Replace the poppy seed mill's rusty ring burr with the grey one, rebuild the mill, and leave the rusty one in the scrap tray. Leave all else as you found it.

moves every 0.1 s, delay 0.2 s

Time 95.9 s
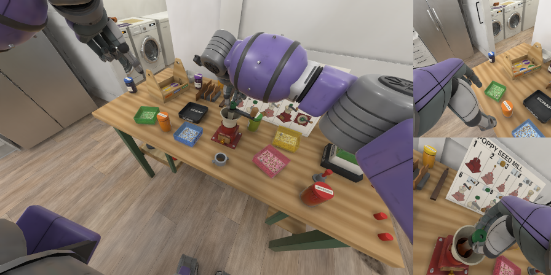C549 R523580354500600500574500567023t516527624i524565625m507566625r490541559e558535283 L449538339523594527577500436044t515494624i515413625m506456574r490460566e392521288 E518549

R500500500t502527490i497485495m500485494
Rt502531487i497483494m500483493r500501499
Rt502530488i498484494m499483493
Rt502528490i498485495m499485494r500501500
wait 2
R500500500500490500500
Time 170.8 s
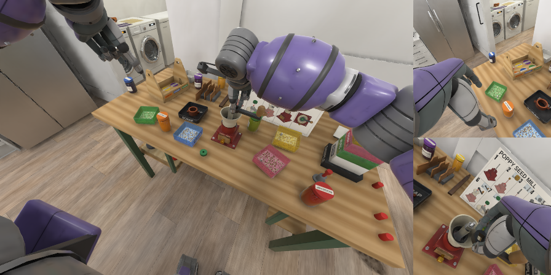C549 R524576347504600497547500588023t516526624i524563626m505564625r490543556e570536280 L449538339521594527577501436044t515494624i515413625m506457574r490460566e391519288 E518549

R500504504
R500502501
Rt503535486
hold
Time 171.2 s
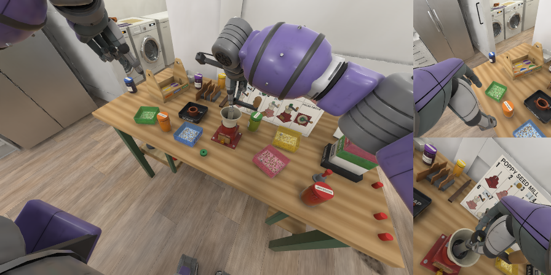C549 R523575354504600498546500589023t516526624i524563626m505564625r490543556e565534282 L449538339521594527577501436044t515494624i515413625m506457574r490460566e391519288 E518549

hold
R499502499499499500500
R499504499498498499500
R499506499498498499500
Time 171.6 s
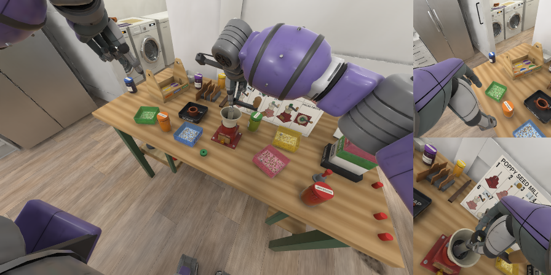C549 R523575354504600498546500589023t515526624i524563626m505565625r490543556e565534282 L449538339521594527577501436044t515494624i515413625m506457574r490460566e391519288 E518549

R500506500
R500505500
R501505500
R500506500
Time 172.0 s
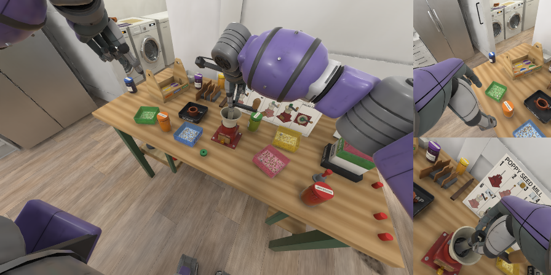C549 R523577354505600496544501590023t515527624i524563626m505565625r490543556e565535282 L449538339521594527577501436044t515494624i515413625m506457574r490460566e391519288 E518549

R500506500
R500505500
R500505500
R500505500
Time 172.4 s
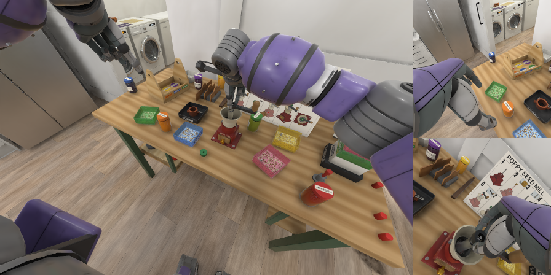C549 R523580354505600496544502590023t515527624i524563626m505565625r490543556e565537282 L449538339521594527577501436044t515494624i515413625m506457574r490460566e391519288 E518549

R500505500
R500506500
R500506500
R500504500
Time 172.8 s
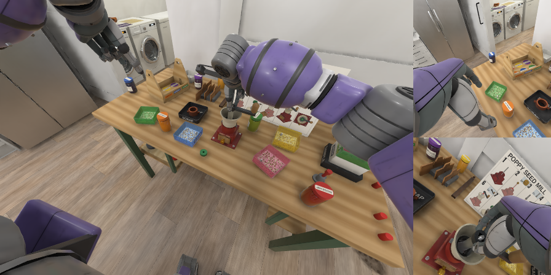C549 R523582354505600496544501590023t515527624i524563626m505565625r490543556e565538282 L449538339521594527577501436044t515494624i515413625m506457574r490460566e391519288 E518549

hold
hold
R500501500t502527491i498485495m501488494
Rt500509498i499495499m500496499
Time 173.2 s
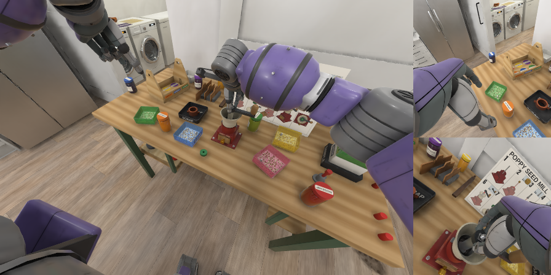C549 R523584354505600496544501590023t515527624i524563626m505565625r490543556e565539281 L449538339521594527577501436044t515494624i515413625m506457574r490460566e391519288 E518549

Rt500499500i500501500m500501500
Rt500499500m499501500
Rt500499500i500502500m500502500
Rt500499500i500502500m500502500
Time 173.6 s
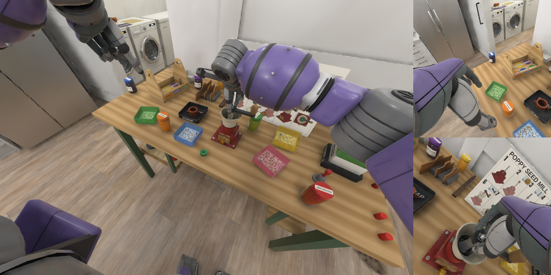C549 R523584354505600496544501590025t515525625i524564626m505565625r490543556e565539282 L449538339521594527577501436044t515494624i515413625m506457574r490460566e391519288 E518549

Rt500496500i499507500m500506500r500499502
Rt500491499i499512499m501511499r500499505
R500499500t500487500i500515500m501515500r500499505
Rt500489500i500513500m501512500r500499505
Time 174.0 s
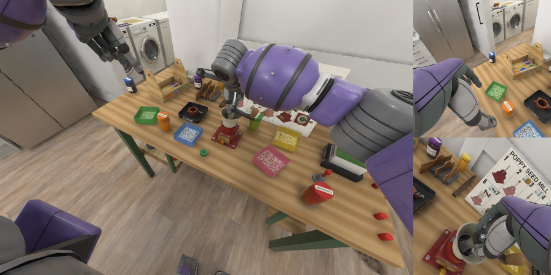C549 R523584354505600496544501590031t515523625i524567626m505569625r490543556e564539282 L449538339521594527577501436044t515494624i515413625m506457574r490460566e391519288 E518549

Rr500499505
Rr500499504
Rr500499503
hold
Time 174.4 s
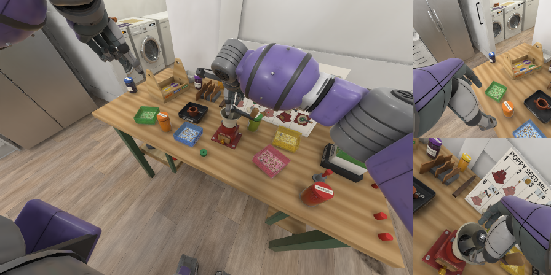C549 R523584354505600496544501590060t515509625i523584626m506584625r490541564e565539282 L449538339521594527577501436044t515494624i515413625m506457574r490460566e391519288 E518549

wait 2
R500499500
R500495500
R500488499
R499480498501500502500
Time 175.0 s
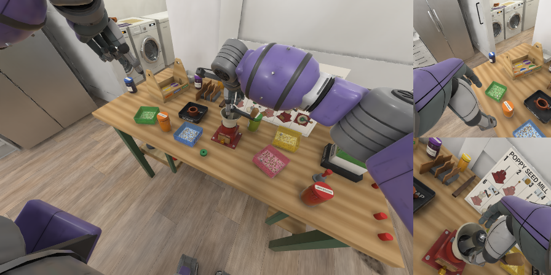C549 R523583354505600496544501590061t515509625i523584626m506584625r490540566e565539282 L449538339521594527577501436044t515494624i515413625m506457574r490460566e391519288 E518549

R497475497503501505500e507488499
R491477490505503509500
R485484482506505512500
R480497477507507513500
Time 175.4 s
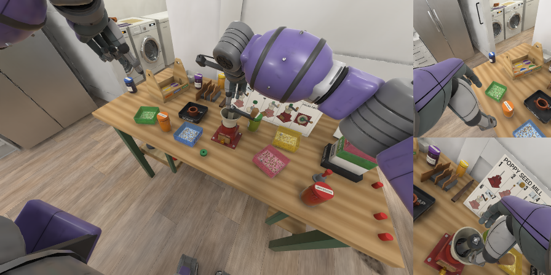C549 R521573352498600500546501589061t515509625i523584626m506584625r490540566e568535281 L449538339522594527577501436044t515494624i515413625m506457574r490460566e391519288 E518549

R478507474508508513500
R477517473508510512500
R477526474507512510500e497524498
R476534476504514506500e486523501
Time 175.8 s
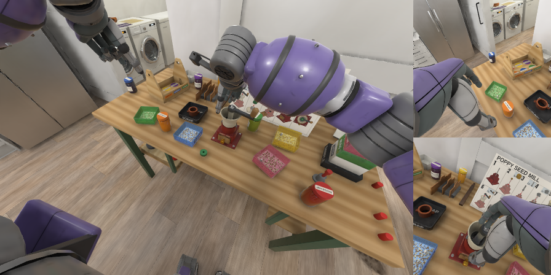C549 R512574344482598512554500584061t515509625i523584626m506584625r490540566e571540279 L449538339522594527577501436044t515494624i515413625m506457574r490460566e391519288 E518549

R477538479501515502500
R478541482498515497500
R481544486494513494500e463514506
R484541491491511492500e463504507
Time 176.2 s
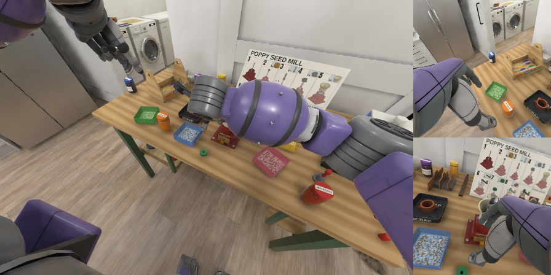C549 R502589334479595521570500571061t515509625i523585626m506584625r490540566e566550279 L449538339521594527577501436044t515494624i515413625m506457574r490460566e391519288 E518549

R488538495489509491500e463504504
R492534497488507491500e465507501
R495528499489505493500
R497521500493503495500
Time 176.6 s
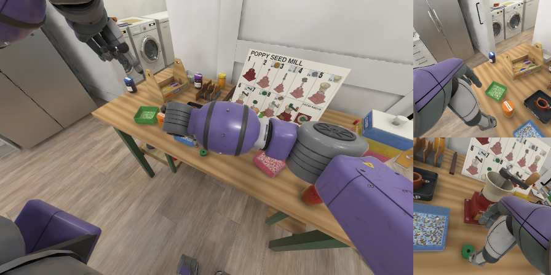C549 R496608330495600507581500558061t515509625i523585626m506584625r490540566e547555281 L449538339521594527577501436044t515494624i515413625m506457574r490460566e392519288 E518549

R499513500496501497500
R500506500
hold
hold
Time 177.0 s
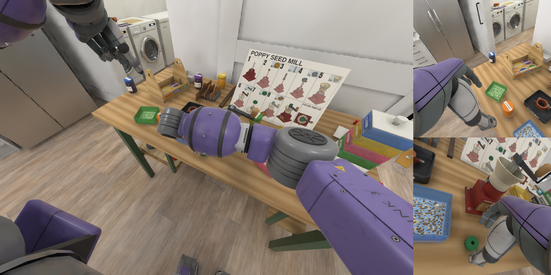C549 R496614330500600500583500556061t515509625i523585626m506584625r490540566e541557281 L449538339521594527577501436044t515494624i515413625m506457574r490460566e392519288 E518549

hold
R500504500t500505500i500496500m500495500
R499509500
R499515500m500495500
R499517500t500504500i500495500m500495500
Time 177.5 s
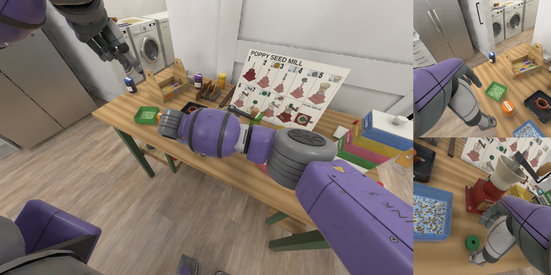C549 R495615330500600500583500556057t515511625i523583626m506582625r490540566e541558281 L449538339521594527577501436044t515494624i515413625m506457574r490460566e391519288 E518549

R499515500t500504500m500495500
R500511500t500504500i500495500m500495500
R500506500t500504500i500494500m500495500
Rt500504500i500494500m500495500
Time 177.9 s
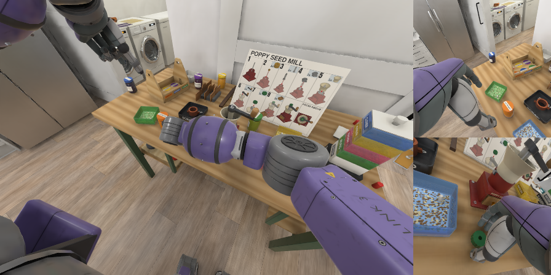C549 R495622330500600500583500556046t515516625i523577626m506576625r490540566e539561279 L449538339521594527577501436044t515494624i515413625m506457574r490460566e391519288 E518549

Rt500504500i500494500m500495500
Rt500505500i500493500m500495500
Rt500505500i500493500m501495500
Rt500505500i500493500m501495500
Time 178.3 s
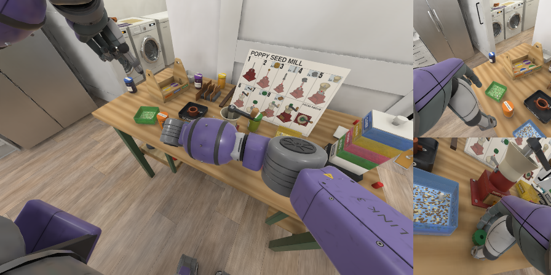C549 R495623330500600500583500556035t515520625i523570626m506569625r490540566e539562279 L449538339521594527577501436044t515494624i515413625m506457574r490460566e391519288 E518549

Rt500505500i500493500m500495500
Rt500505499i500497499m500498499
Rt501513497i499494498m499496498r500500498
Rt502521494i499492497m499493497r500500497
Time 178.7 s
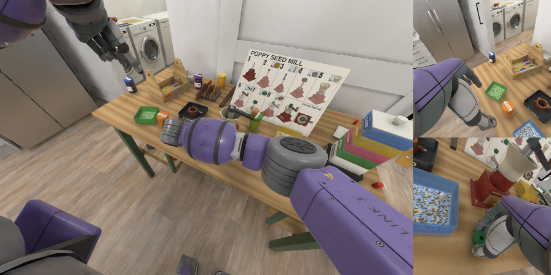C549 R495623330500600500583500556027t515523625i524564627m506565626r490540566e539562279 L449538339521594527577501436044t515494624i515413625m506457574r490460566e391519288 E518549

Rt502522493i499490496m499491496
Rt502519495i499489497m500491497r500500497
Rt501514496i498491497m500492497r500500497
Rt501514497
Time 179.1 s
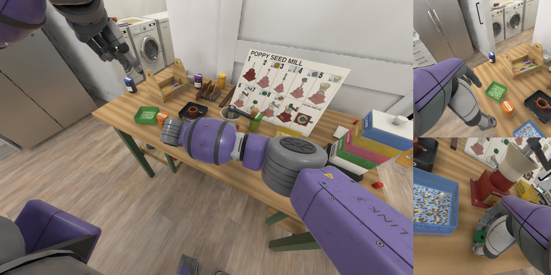C549 R495623330500600500583500556024t515526624i524563625m506565625r490540563e539562279 L449538339521594527577501436044t515494624i515413625m506457574r490460566e391519288 E518549

R500499500r500500497
R500494500i499492498
R500487500501499500500
R502480500504496502500t501516496r500501498e516490505
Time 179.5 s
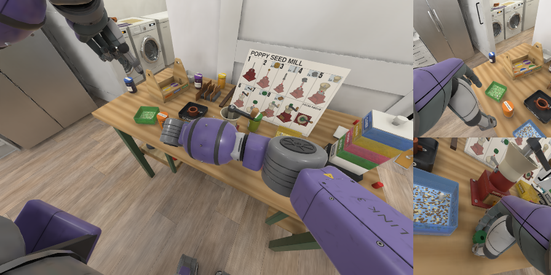C549 R495623330500600500583500556024t515524625i524563625m506565625r490540559e539562279 L449538339521594527577501436044t515494624i515413625m506457574r490460566e391519288 E518549

R505475499507493505500e528488505
R509472499508490507500t502517496
R511469499508487508500t502519495i498491497m500492497r500501499
R512471500507485508500t502521494i498490497m500491497
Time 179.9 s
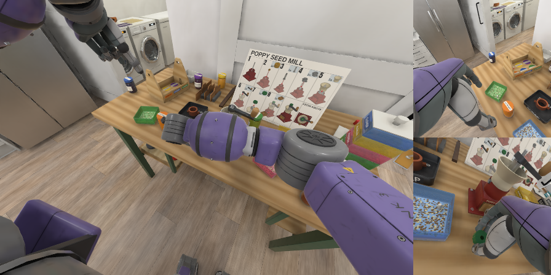C549 R496613330495600507578499562024t515525624i524563626m506565625r490541557e545558280 L449538339522594527577501436044t515494624i515413625m506457574r490460566e392519288 E518549

R513472501507484508500t502522494i498489497m500490497r500501499
R513474502505484507500e539485493
R512476503504483505500t502518495i498490497m500491497
R512477504502483504500t502520494i498489496m500490496
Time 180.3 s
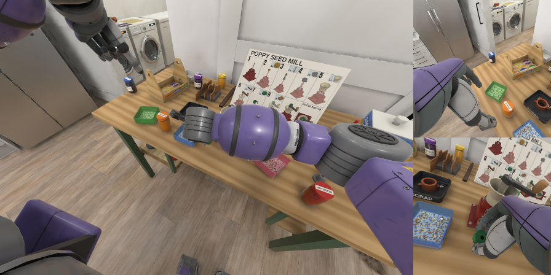C549 R501600330480597515560500580024t515525624i524563626m506565626r490543556e568552278 L449538339522594527577501436044t515494624i515413625m506457574r490460566e391519288 E518549

R512478505501482503500t501515496i499492497m500492497
R511478507501482502500
R511479509500482501500
R511481510500482500500e518483492
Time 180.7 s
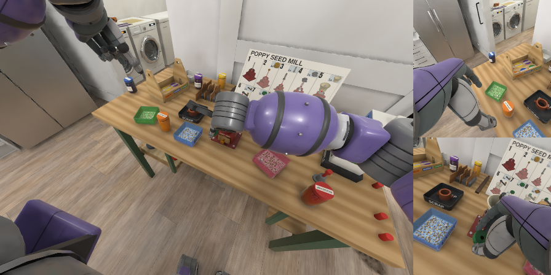C549 R506590332472595511537500593024t515525624i524563625m506565626r490543556e580546273 L449538339522594527577501436044t515494624i515413625m506457574r490460566e391519288 E518549

R512480513500482498500
R512481514499482497500
R511482516499482495500
R512482518500483494500
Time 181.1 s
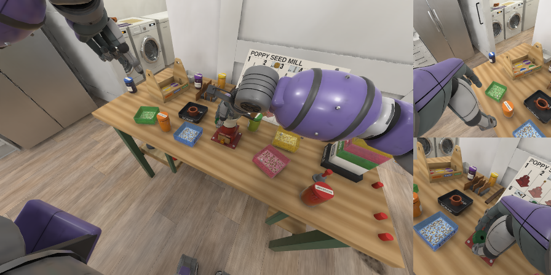C549 R510583336472596504515500599024t515525624i524563625m506565626r490543556e586541271 L449538339522594527577501436044t515494624i515413625m506457574r490460566e391519288 E518549

R512483520501484492500t502518495i498491497
R513485523501484491500t502520495i498490497m500491496
R513488524502485489500t502522494m500490496
R513492523503487489500i498489497
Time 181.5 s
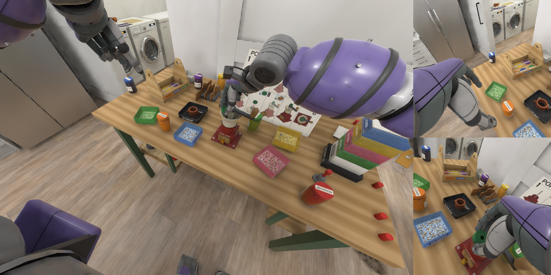C549 R516575344481598498490500599024t515525624i524563625m506565626r490543556e586535271 L449538339521594527577501436044t515494624i515413625m506457574r490460566e391519288 E518549

R512495521503489489500e489489506
R509501514502493492500
R505505507502496495500
Rt502519495i498491497m500491496
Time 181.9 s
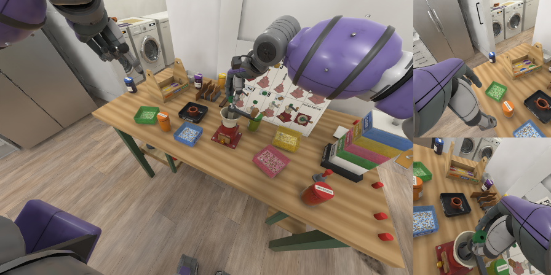C549 R522572353497600499472500596024t515525624i524562626m506565625r490543556e582530274 L449538339521594527577501436044t515494624i515413625m506457574r490460566e391519288 E518549

Rt502516496i498492497m500493497
R500500500
hold
R500501500
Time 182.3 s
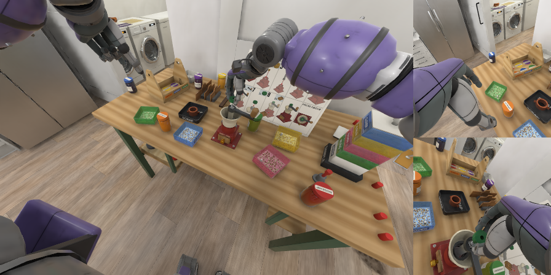C549 R523574354500600500470500595024t515525624i524563626m507565625r490543556e581530275 L449538339521594527577501436044t515494624i515413625m506457574r490460566e391519288 E518549

R500503500
R499505500
R499505500499500499500
R499504499
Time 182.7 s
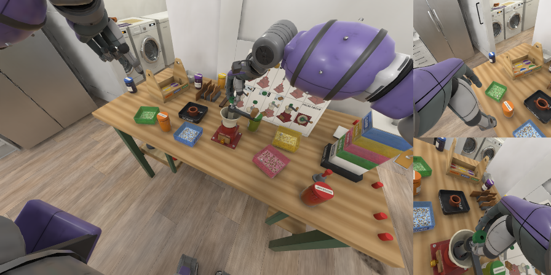C549 R523575354500600500470500595024t515525624i524563625m507565625r490543556e581530275 L449538339521594527577501436044t515494624i515413625m506457574r490460566e391519288 E518549

R500504500
R501505500
R500505500
R500505500m499492497
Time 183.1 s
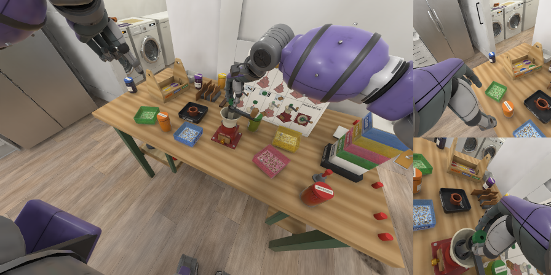C549 R523577354501600499470501595024t515525624i524563625m507565625r490543556e580531275 L449538339521594527577501436044t515494624i515413625m506457574r490460566e391519288 E518549

R500505500
R500504500
Rt501518495
Rt501520495i498490498m500491497
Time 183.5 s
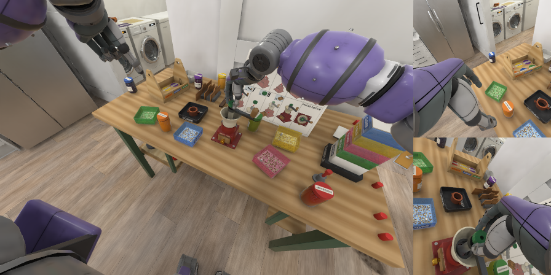C549 R522579354500600499470501595024t516525625i524563625m506564625r490543556e580532275 L449538339521594527577501436044t515494624i515413625m506457574r490460566e391519288 E518549

Rt502522494i498489497m500490496
hold
Rt501520495i498490497m500491497
R501501502t500509498i499496499m500496499
R501500504t500499500i500501500m500501500
R500500507
R499500510t500500499i500502500m500503500
R497500511t499502499i500503500m500503500
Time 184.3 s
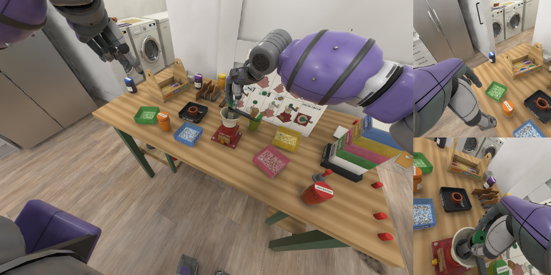C549 R522578355500600499470501595026t516522625i524563626m506564625r490543556e580532276 L449538339521594527577501436044t515494624i515413625m506457574r490460566e392519288 E518549

R496501511t499503499i500505500m500504500
R494500509t498502499i500513499m500509500r500498504
R489500506t498500499i500516499m500514500r500497506
R487500507i500513500r500498508
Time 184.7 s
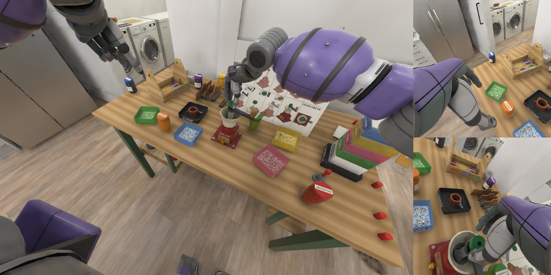C549 R521579358501600499470501595042t517510625i524566626m506568625r490543556e576533278 L449538339521594527577501436044t515494624i515413625m506457574r490460566e391519288 E518549

R488500509t500506500m500507500
R492500512t499509500r500500504
R498500514t498510500
R506500514t496510500
